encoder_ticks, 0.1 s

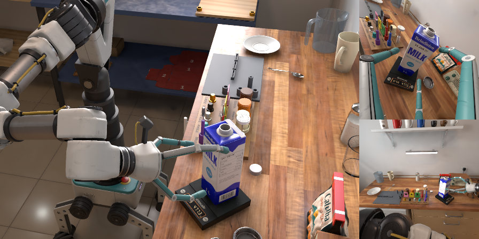R joints 125 109 -103 100 131 -66 38, 496 -548 1082, 69 58 -44, 64 -77 0, 125, tips 0 -68 199, 60 34 199, -61 35 199. Torso joints 320. Base. Camera 581 -1231 1770, -16 76 -63, 98 21 0
3471,3290,880,3182,3541,1301,2478,125,0,-68,199,60,34,199,-61,35,199,320,0,0,2048

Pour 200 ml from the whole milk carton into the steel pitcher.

3460,3263,843,3195,3547,1358,2470,116,0,-62,199,55,32,199,-57,32,199,320,0,0,2048
